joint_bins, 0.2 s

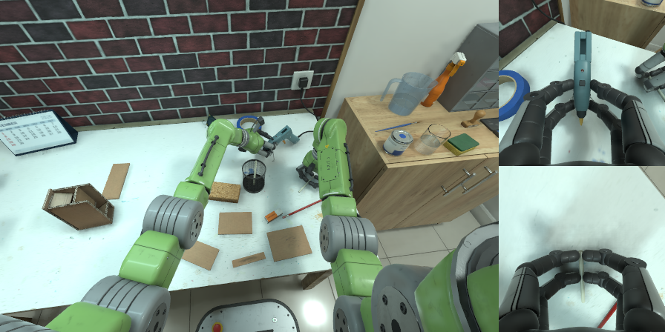R joints 12 0 61 39 137 124 -94, 542 -297 747, 0 0 -100, -78 -62 0, 2, tips 18 -10 130, 18 8 130, -18 9 130, -18 -9 130. L joints -19 25 43 20 59 -66 49, 679 -157 817, 33 -70 -64, -90 -43 0, 19, tips 19 17 146, 18 -18 146, -18 -15 146, -18 15 146. Torso joints 619. Camera 108 -10 1457, 60 -7 -80, -12 -99 0

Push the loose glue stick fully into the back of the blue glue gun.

128 128 129 128 128 129 127 0 128 128 128 128 128 128 128 128 128 128 128 128 128 128 128 128 128 128 128 9 128 128 128 128 128 128 128 128 128 128 128 128 128
